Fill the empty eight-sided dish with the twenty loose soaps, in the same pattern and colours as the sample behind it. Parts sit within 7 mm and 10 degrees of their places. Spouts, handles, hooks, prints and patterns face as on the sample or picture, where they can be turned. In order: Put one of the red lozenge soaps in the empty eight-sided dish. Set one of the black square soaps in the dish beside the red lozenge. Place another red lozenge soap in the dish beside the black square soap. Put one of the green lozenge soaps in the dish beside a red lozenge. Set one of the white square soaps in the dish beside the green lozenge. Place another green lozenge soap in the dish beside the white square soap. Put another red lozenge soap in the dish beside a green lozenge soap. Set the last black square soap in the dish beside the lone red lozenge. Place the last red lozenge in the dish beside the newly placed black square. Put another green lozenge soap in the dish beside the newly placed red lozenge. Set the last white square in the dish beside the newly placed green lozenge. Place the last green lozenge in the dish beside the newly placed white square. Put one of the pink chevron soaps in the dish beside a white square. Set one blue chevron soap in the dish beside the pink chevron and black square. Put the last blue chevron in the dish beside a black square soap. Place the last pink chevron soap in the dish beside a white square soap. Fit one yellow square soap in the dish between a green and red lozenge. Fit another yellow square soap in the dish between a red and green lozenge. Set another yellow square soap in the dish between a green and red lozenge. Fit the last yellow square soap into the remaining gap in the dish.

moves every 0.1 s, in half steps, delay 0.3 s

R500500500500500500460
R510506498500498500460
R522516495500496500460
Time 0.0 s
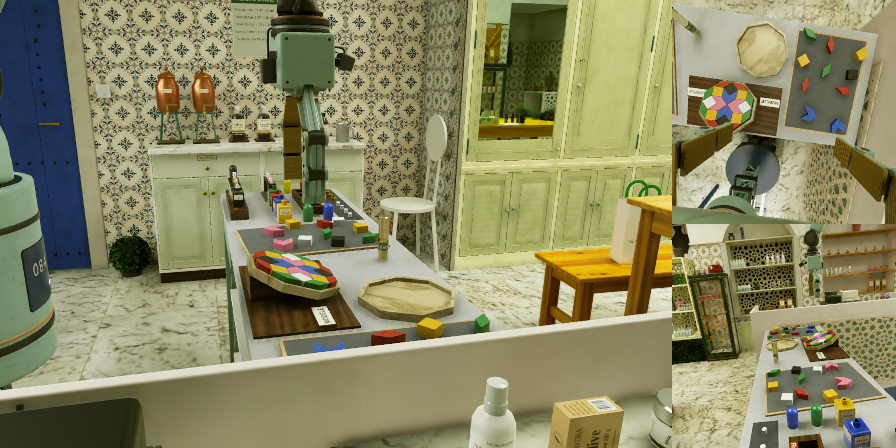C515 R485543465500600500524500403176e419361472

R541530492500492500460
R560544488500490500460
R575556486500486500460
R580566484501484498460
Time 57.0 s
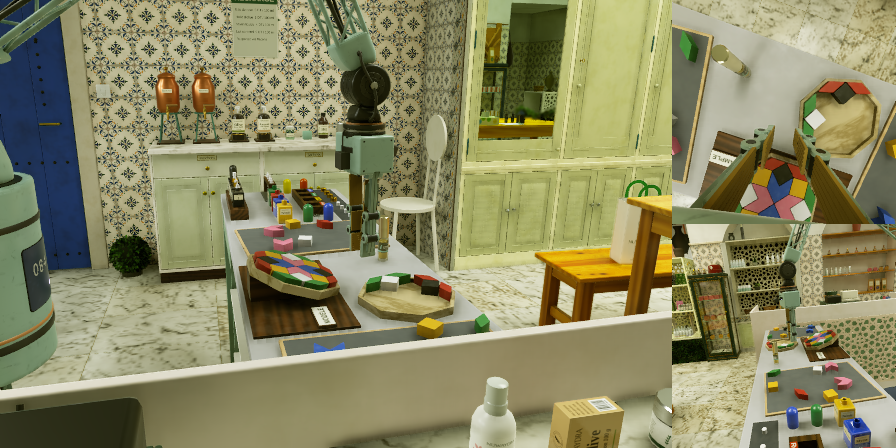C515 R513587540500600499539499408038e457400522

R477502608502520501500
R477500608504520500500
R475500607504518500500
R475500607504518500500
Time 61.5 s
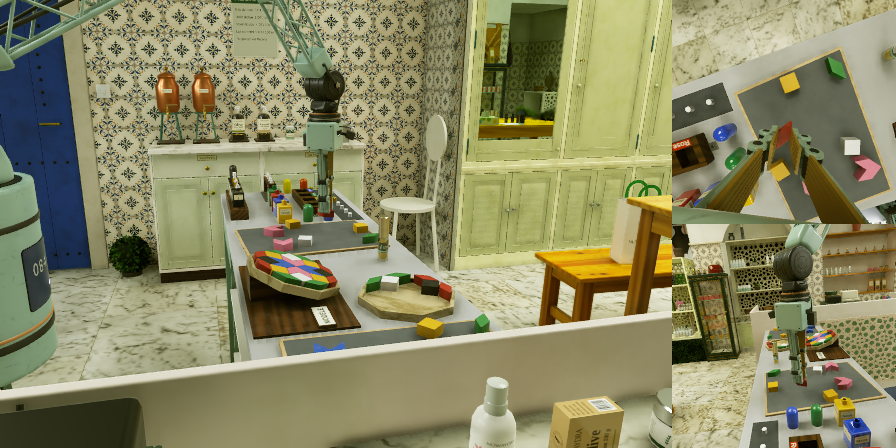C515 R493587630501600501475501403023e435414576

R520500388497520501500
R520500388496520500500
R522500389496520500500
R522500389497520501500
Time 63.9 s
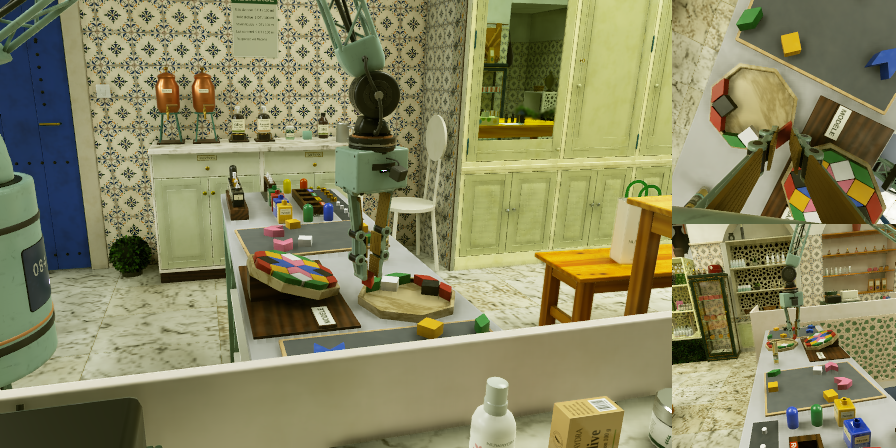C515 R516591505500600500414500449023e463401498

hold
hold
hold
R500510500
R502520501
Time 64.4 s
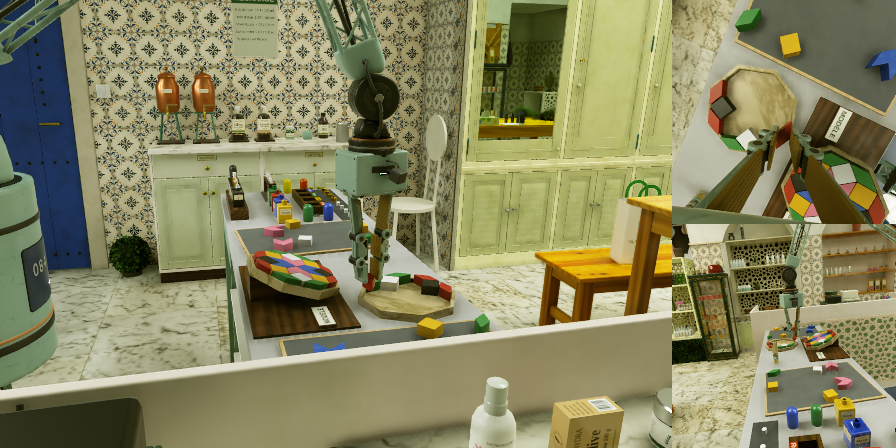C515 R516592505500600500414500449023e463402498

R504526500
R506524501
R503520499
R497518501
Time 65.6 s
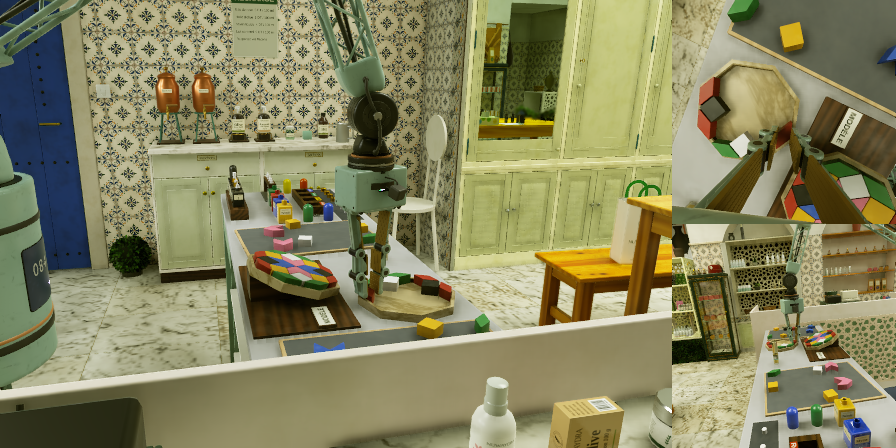C515 R516599505500600500414500449027e468408499

hold
R500484500
R502464496
R508444477500502500500
R516442455500504500521
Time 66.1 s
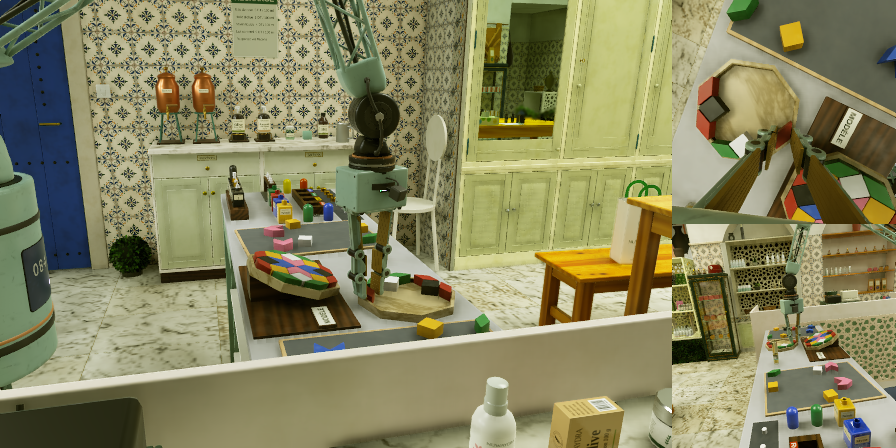C515 R517599505500600500414500449028e467407499

R526456424502504501500
R536478402502506501500
R540494388499508502500
R540498388500506500500
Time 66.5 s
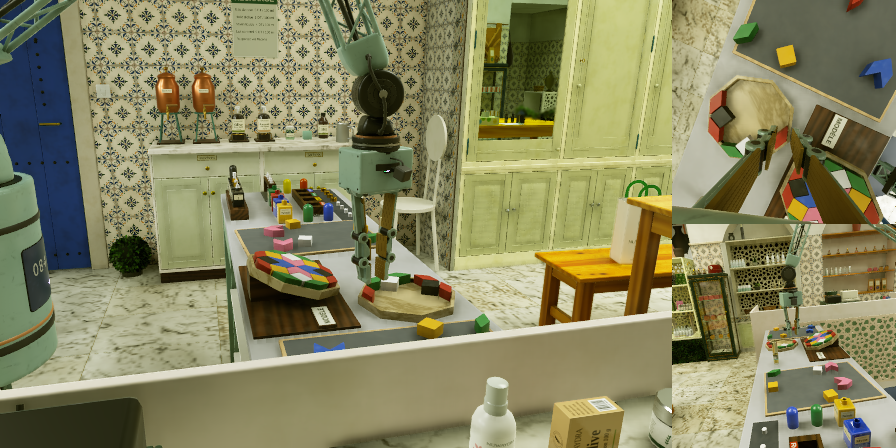C515 R520587496501600500413500451033e463400492

R539500390498506499500
R540500388498508499500
R541502391496508498500
R540502388496506498500
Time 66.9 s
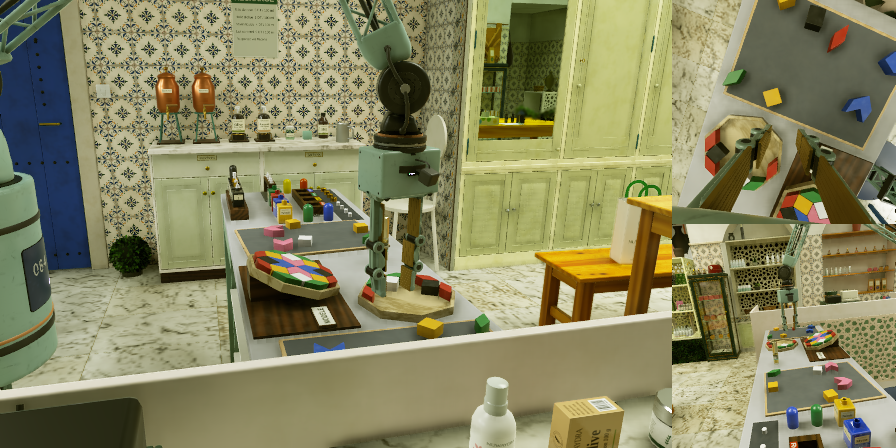C515 R528586473499600501411500455049e465402475

R541502391496506498500
R539500390496506498500
R539502390496506498500
R538502392497506497500
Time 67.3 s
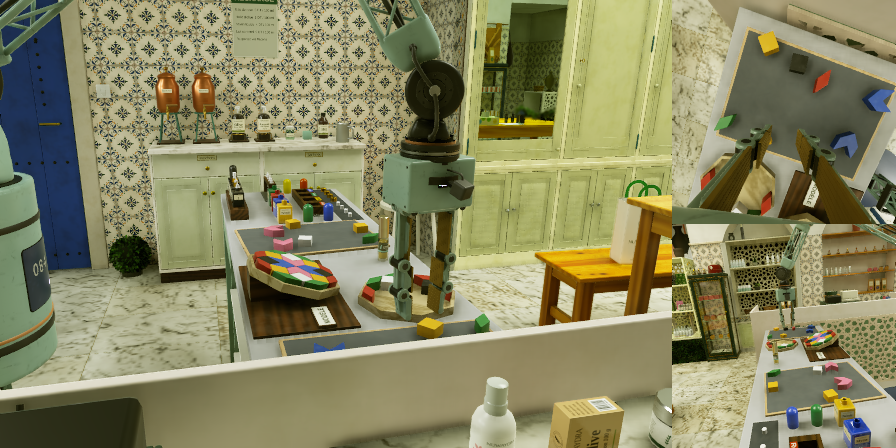C515 R537586450499600501408500460049e467408460

R534508406497506497500
R528512425496504498500
R520518452496504498500
R511522472
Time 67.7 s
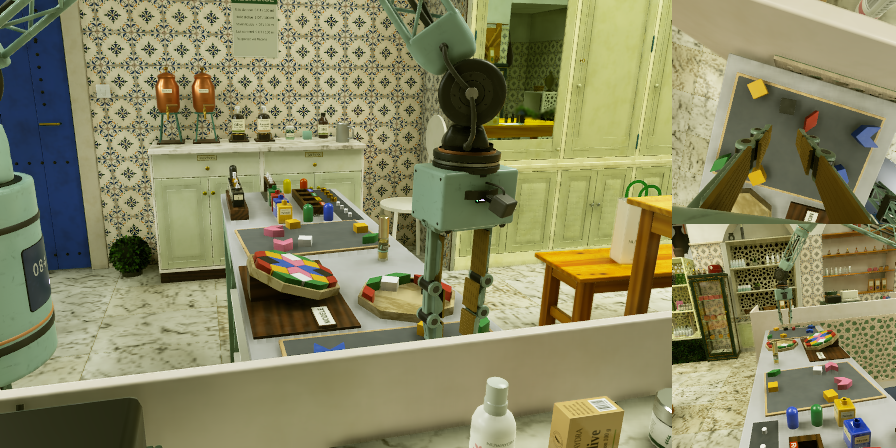C515 R544587428499600501407500464049e469414446

R505516489
R502510496
R500506500
hold
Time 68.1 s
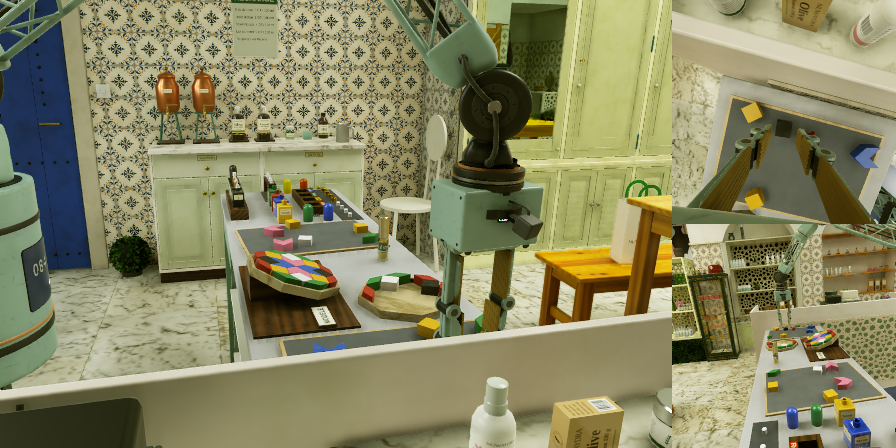C515 R547591420499600501406500465049e471419442

hold
hold
hold
R499516502
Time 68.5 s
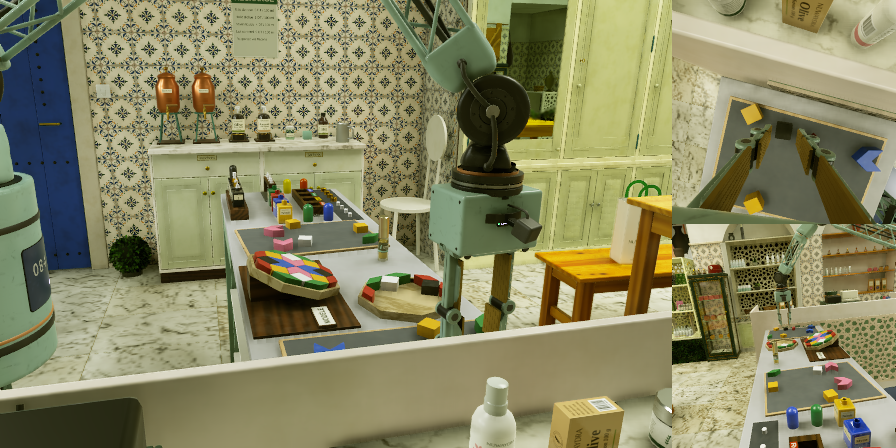C515 R547591420500600500406500465049e471419442

R499532502
R500540500500502500500
R500530500
R500516500
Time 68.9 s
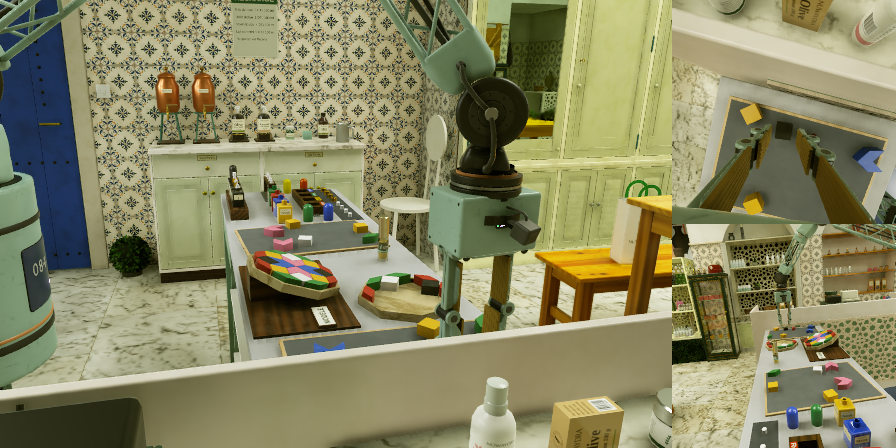C515 R547595420500600500406500465049e472422442

R500508500
hold
R500500500500500500460
R500500500500500500460
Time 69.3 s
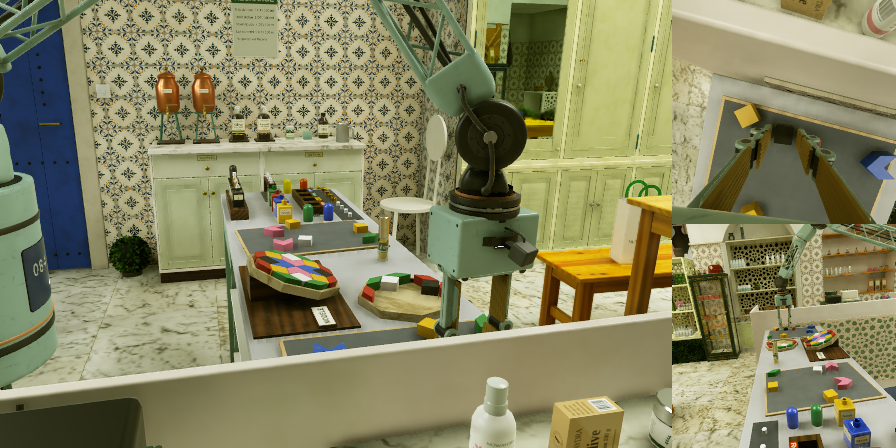C515 R547599420500600500406500466049e473425441

R500500500500500500460
R500500500500500500460
hold
hold
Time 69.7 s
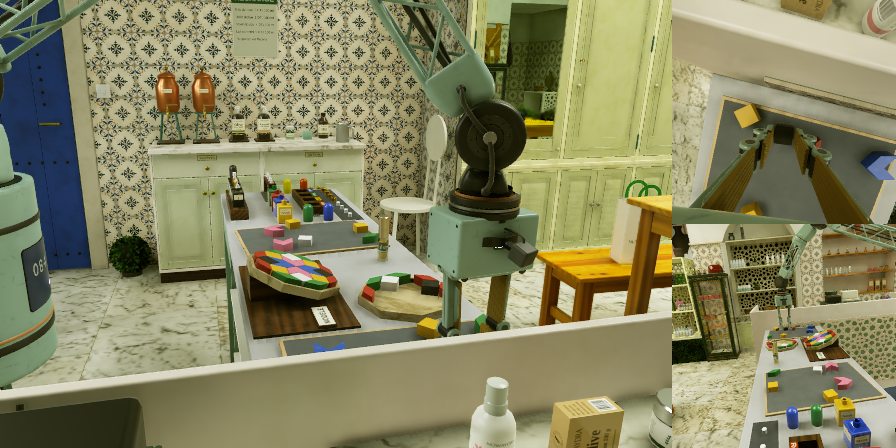C515 R547599420500600500406500466034e473425441

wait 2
R500482500
R499464502500498500500
R494442517500494500500
R489438539500486500500
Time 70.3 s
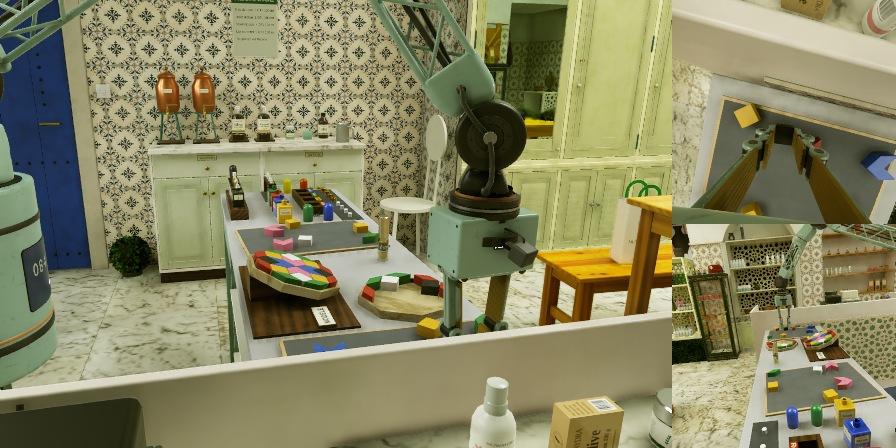C515 R547599420500600500406500466033e473424442

R479454570499476502500
R474478591501468503500
R472498601501466503500
R471498603501464503500
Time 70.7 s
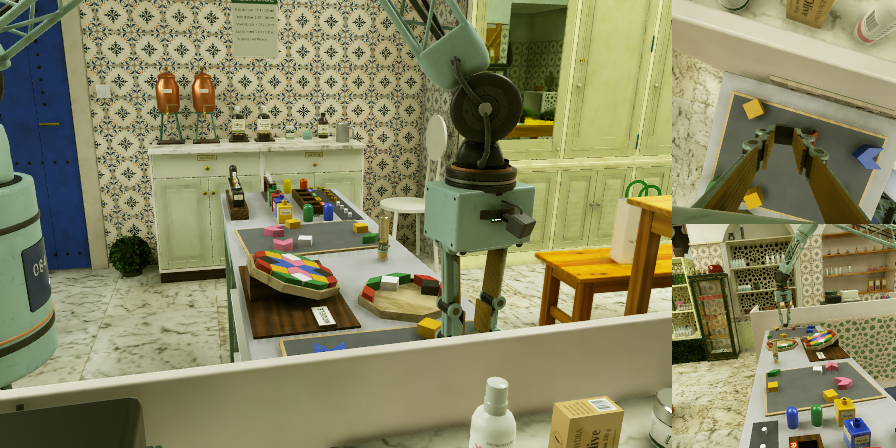C515 R545587426501600500409501459033e468413447

R470500605501464503500
R468500604503464503500
R469500602504466502500
R469502602504466502500
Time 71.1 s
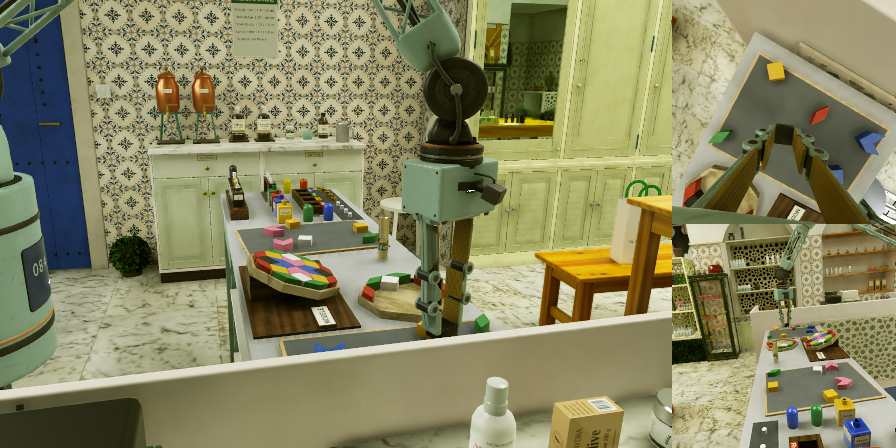C515 R539586447501600499422500437033e467408461

R471500603502464501500
R471498603501464503500
R471500603503464503500
R470502600504466502500
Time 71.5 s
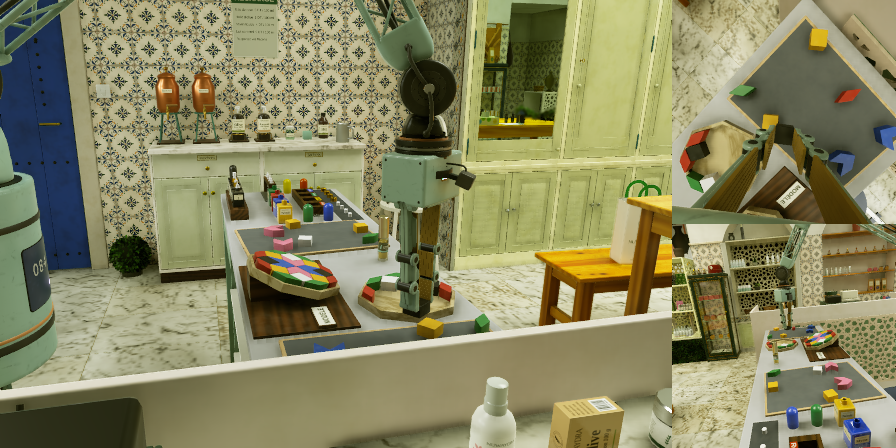C515 R533586469501600499441500419033e466403475

R473508589504470502500
R478514573502474501500
R486520551504482502500
R491522529504490502500
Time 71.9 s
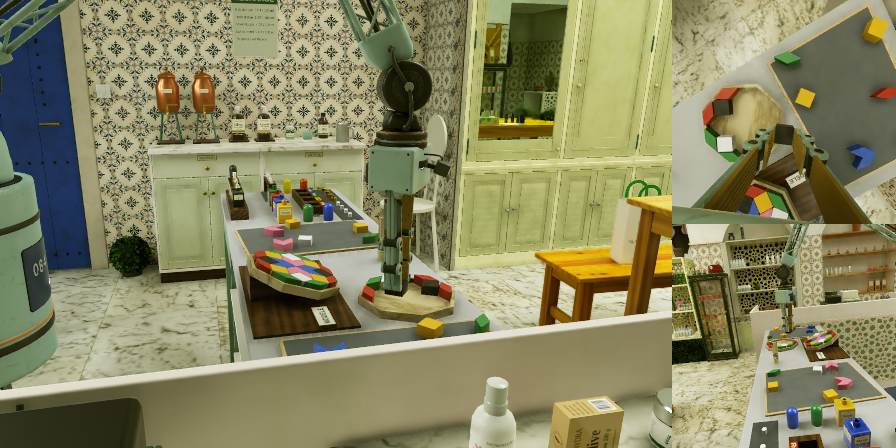C515 R526586490501600499464499407033e464401490

R497518512
R500512504
hold
R501500498
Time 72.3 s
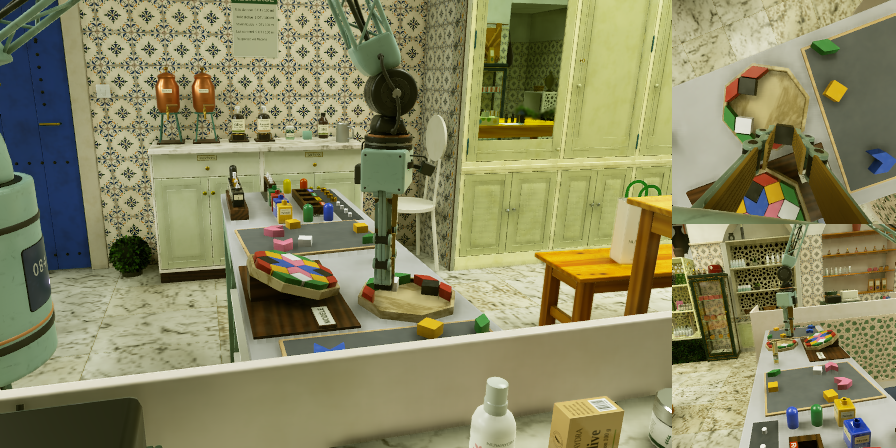C515 R523591500500600499475499403033e465404494

hold
hold
hold
R500510500
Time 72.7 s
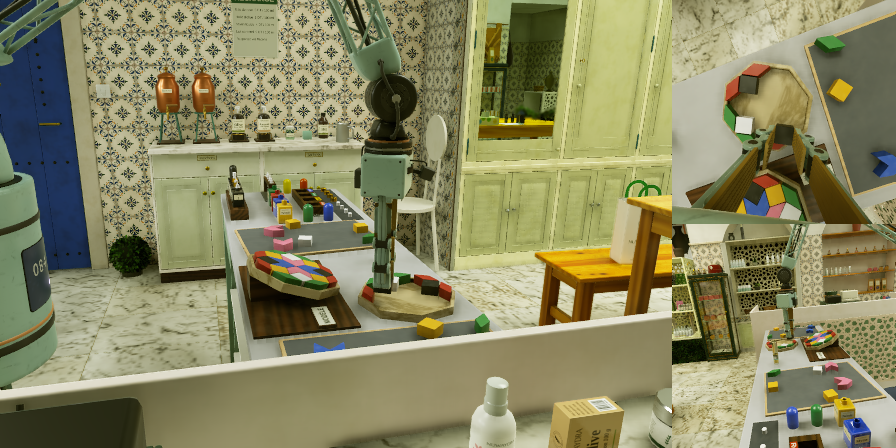C515 R524591500500600500475500403033e466404494

R502520501
R502526501
R502524501
R500522500
R498518499
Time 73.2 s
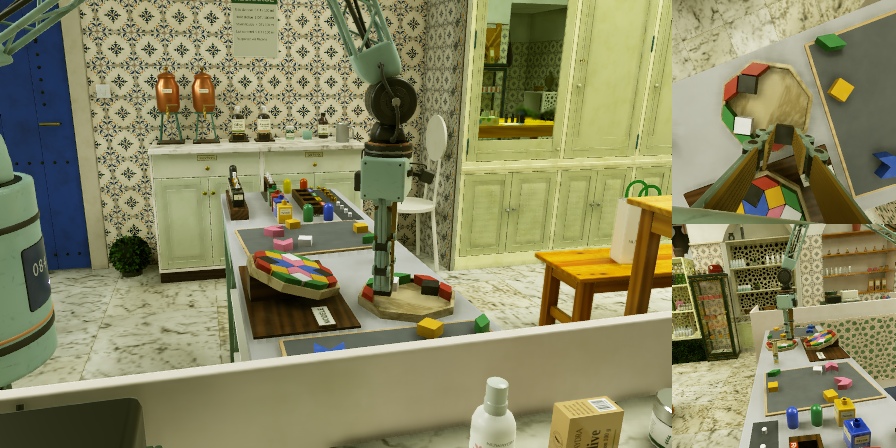C515 R524594500500600500475500403033e468407494

R496512498
R498508499
hold
R500502500500500500510
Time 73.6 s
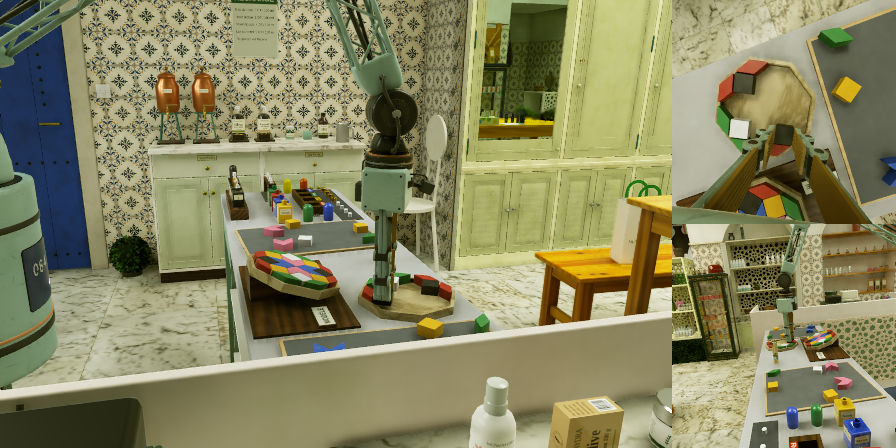C515 R524599500500600500475500403033e469410495

R500502500500500500505
hold
hold
hold
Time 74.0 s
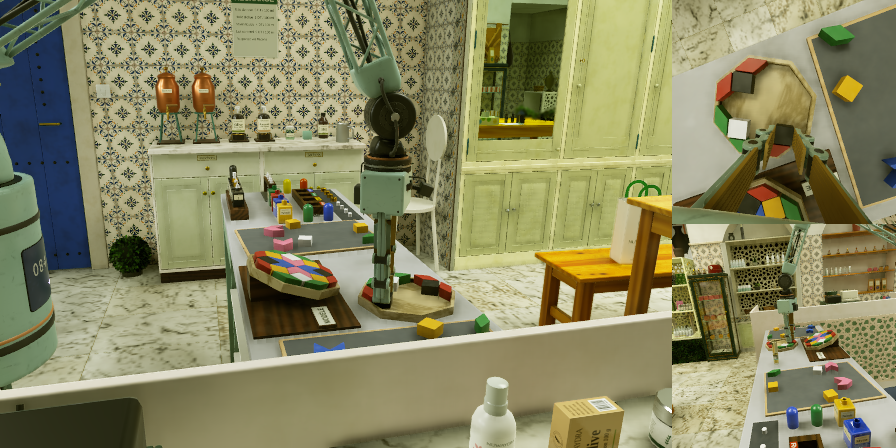C515 R523599500500600500475500403033e470410495

hold
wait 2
R500484500
R501466498500498500500
R501444483500490500500
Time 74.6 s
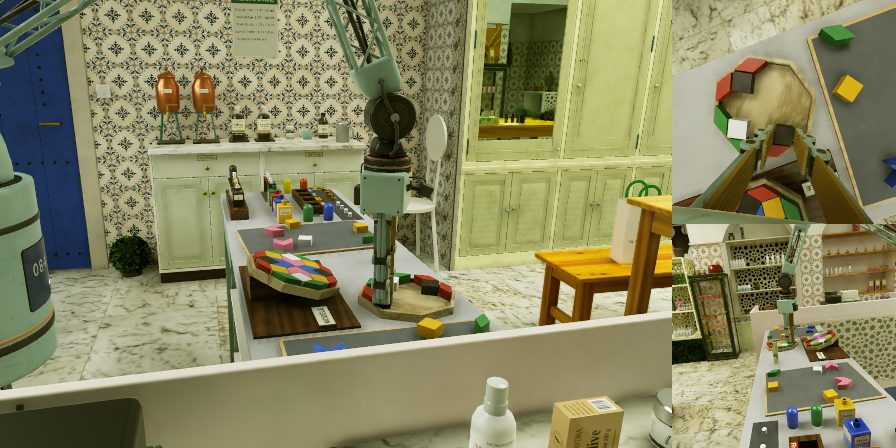C515 R523599500500600500475500403039e470410495

R504438462500482500500
R504454443500474500500
R505478432499468502500
R504498427499464502500
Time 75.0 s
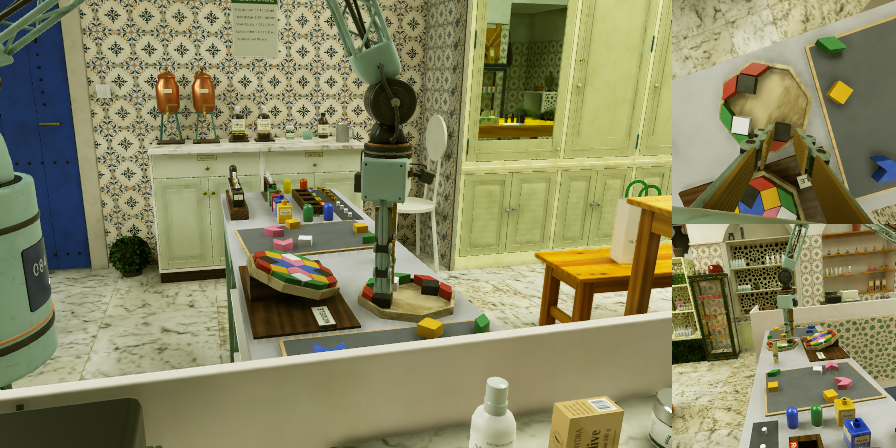C515 R524589496501600500481500402039e465403492

R504500427499464502500
R504500427500464500500
R506500428498464499500
R505500426498464499500
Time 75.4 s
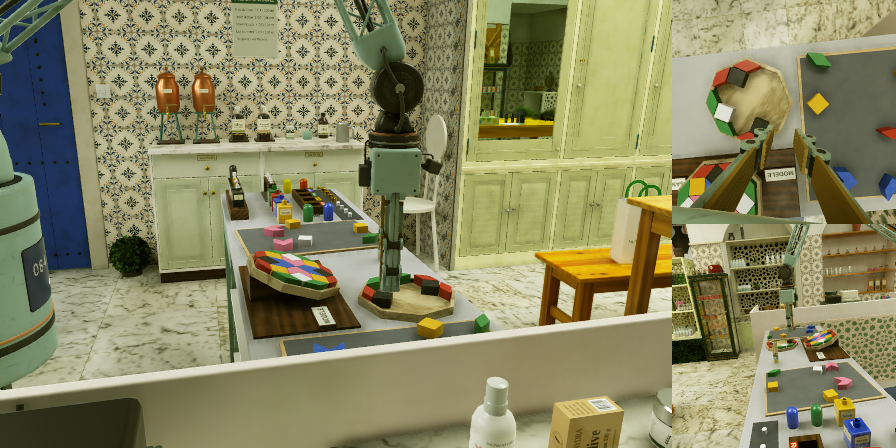C515 R525587482500600501507501400039e464401481

R504500427498464499500
R504502427498464499500
R505500430498466499500
R504500427497466501500
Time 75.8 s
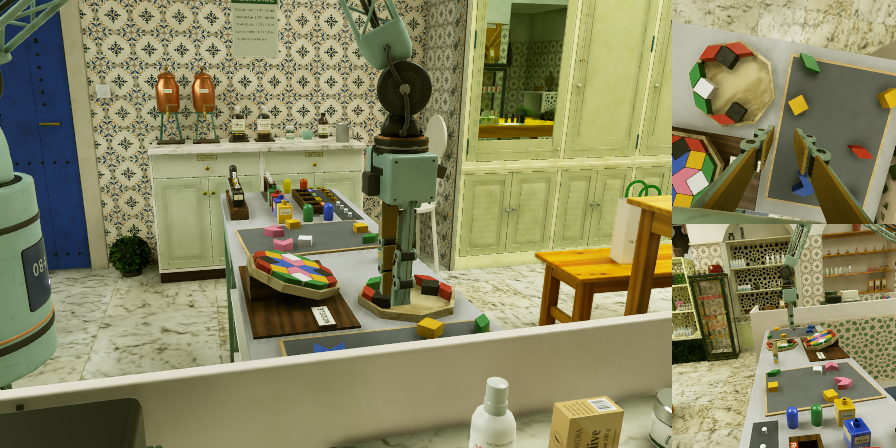C515 R526587466500600501533501406039e464402470

R504500427497464501500
R504502427498464499500
R504502427498466499500
R506500428498466499500
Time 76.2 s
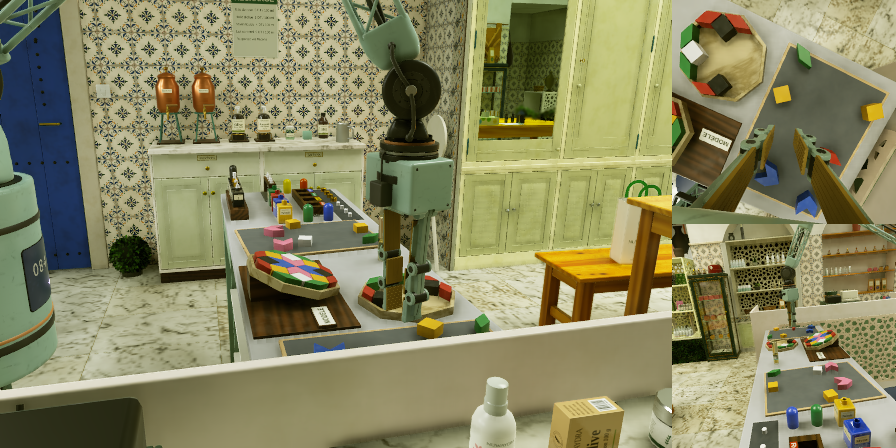C515 R527587451500600501557501418039e464403460

R507498426498464499500
R504500427498464499500
R506500428498466499500
R505506436498470499500
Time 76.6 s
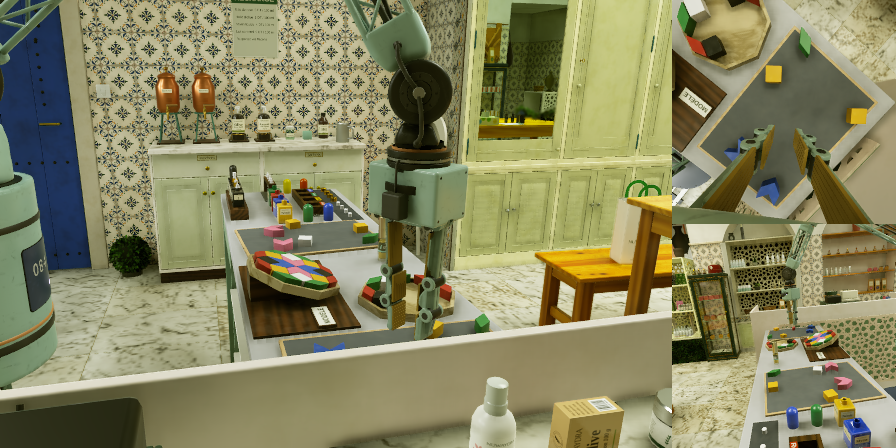C515 R528587436500600501576501435039e463405450

R502512446498474499500
R502518461496482498500
R502520477496488498500
R502516490
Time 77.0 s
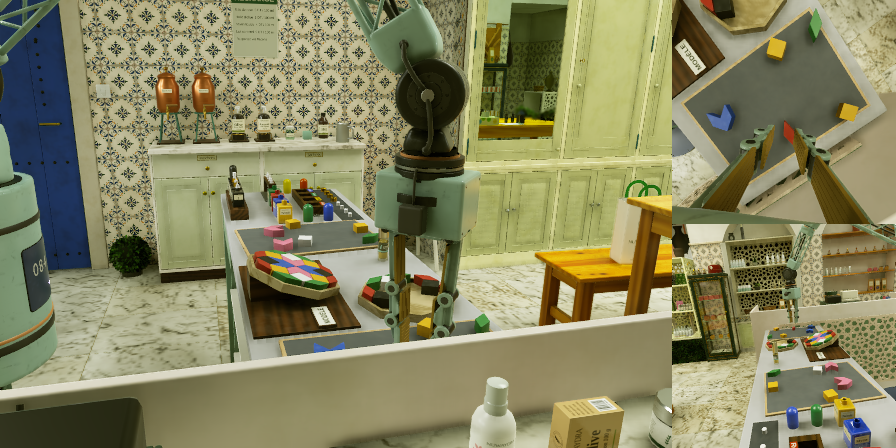C515 R529588422500600501589501455039e463408441

R500512496
hold
hold
R500500500500500500500
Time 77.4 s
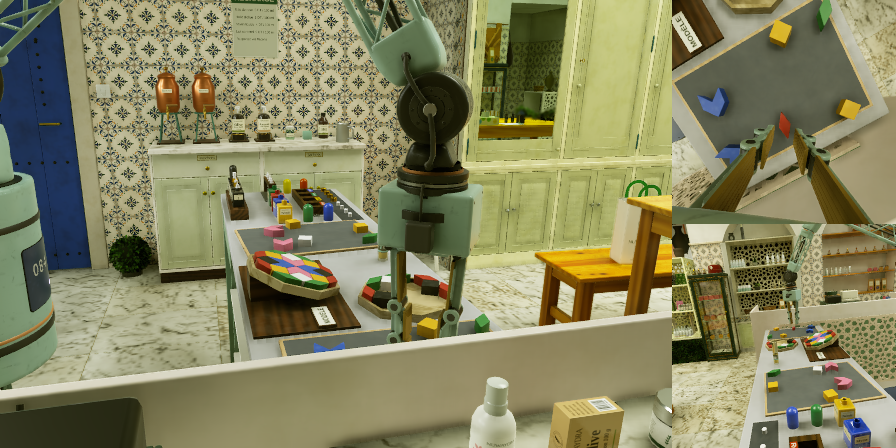C515 R529591419500600500591500459039e464411439

hold
hold
hold
R500516500
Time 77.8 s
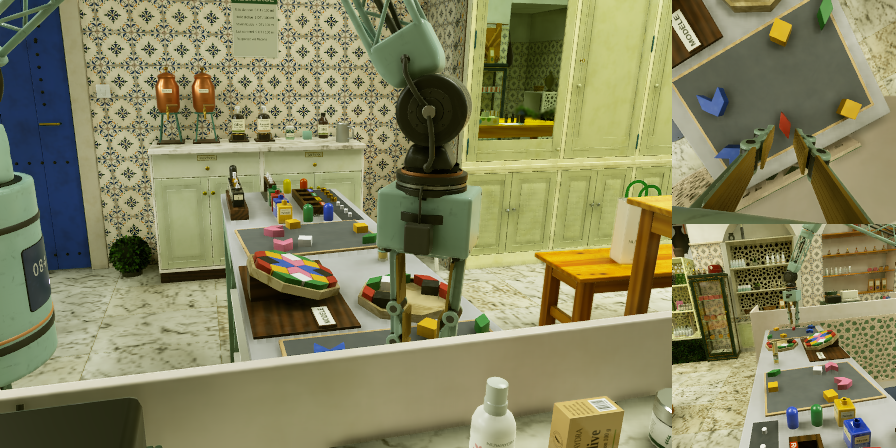C515 R529592419500600500591500459039e464411439

R500532500
R502538501
R502530501
R500516500
R500508500
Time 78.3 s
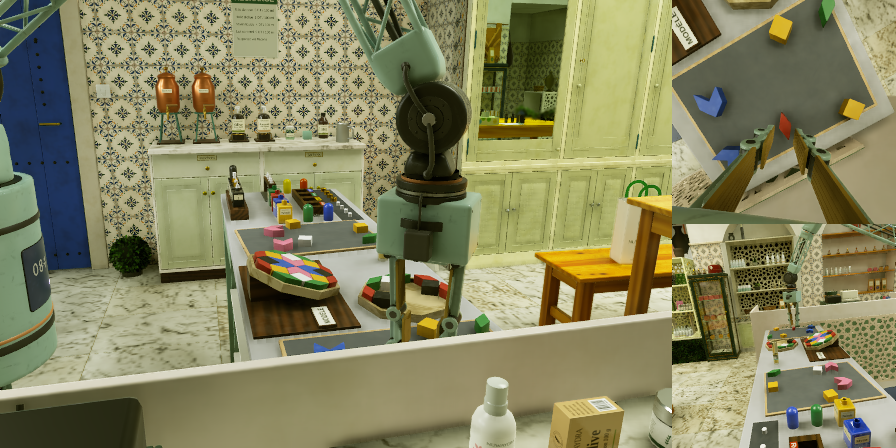C515 R529596419500600500591500459039e467414439

R500500500
R500500500500500500461
hold
hold
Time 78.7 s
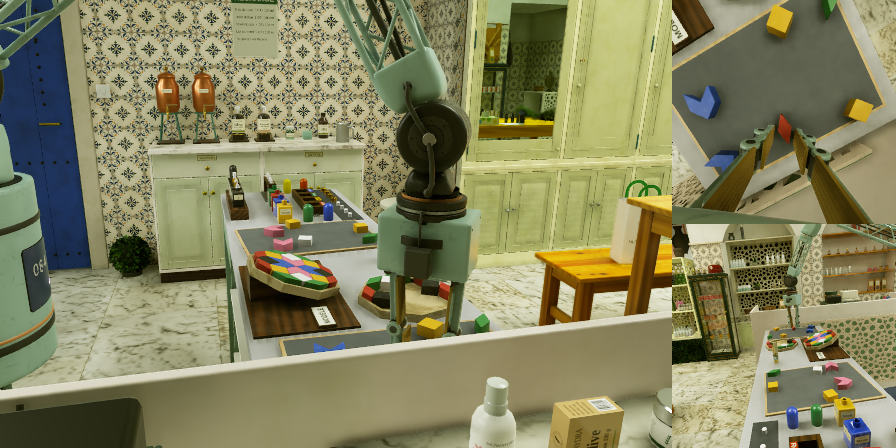C515 R529599419500600500591500459039e467416438

hold
hold
hold
hold
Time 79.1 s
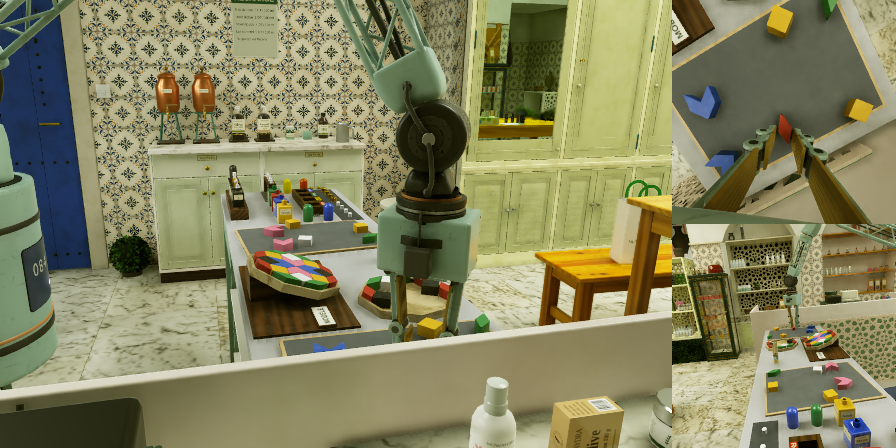C515 R529599419500600500591500459024e468416438

hold
R500484500
R501464503500498500500
R498442519500492500500
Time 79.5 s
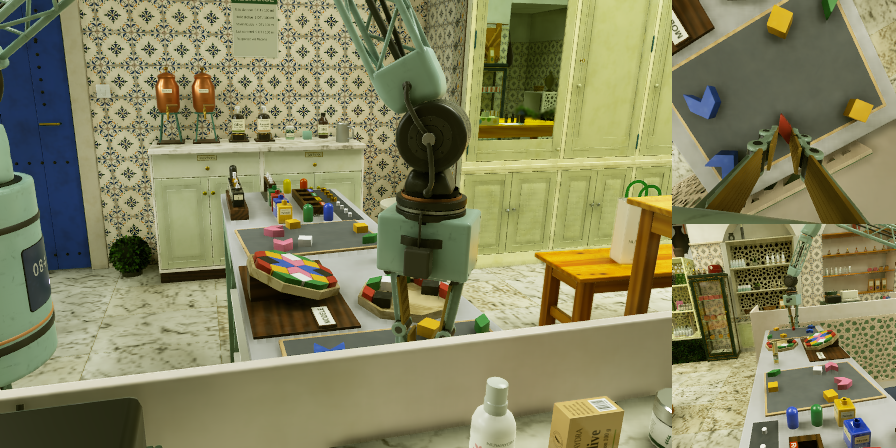C515 R529599419500600500591500459023e468416438

R498438539500486500500
R496454562499478502500
R497480580499470502500
R497498589501466503500
